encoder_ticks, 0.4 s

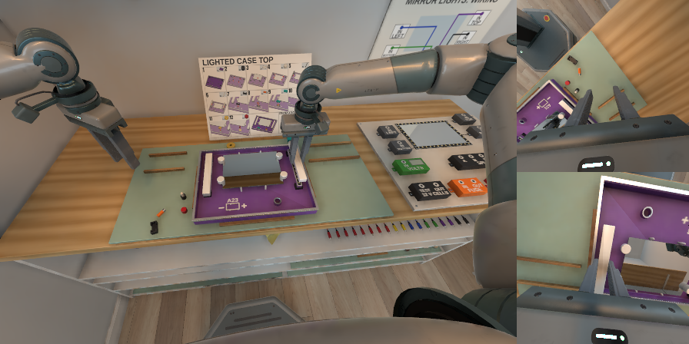R joints 100 41 -110 109 -88 75 -111, 577 -213 70, 0 0 -100, 5 100 0, 23. L joints 99 52 -92 113 97 -93 27, 553 284 172, 0 0 -100, 56 83 0, 50. Torso joints 655. Base. Camera 131 -11 575, 62 -10 -77, -15 -99 0
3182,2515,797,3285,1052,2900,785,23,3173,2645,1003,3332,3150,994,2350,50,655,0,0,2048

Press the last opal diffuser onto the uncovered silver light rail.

3166,2509,795,3287,1037,2888,796,0,3173,2645,1003,3332,3150,994,2350,50,655,0,0,2048
